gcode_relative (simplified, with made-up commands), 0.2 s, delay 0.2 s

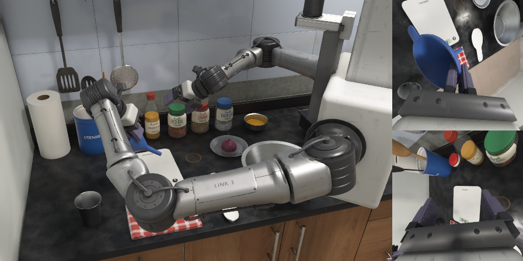R 572 -97 223, 74 3 -67, -46 -70 -55, 90. L 562 178 264, -24 -48 -84, -94 -10 33, 8. Base. Camera 26 929 849, 36 -77 -54, -90 -43 1

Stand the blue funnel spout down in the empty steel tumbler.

T1 G91 G1 X14.2 Y-1.8 Z-10.8 A-7.0 B-1.8 C-3.7 S90.0
T2 G91 G1 X6.3 Y21.3 Z-6.2 A4.5 B-7.2 C-1.2 S7.0
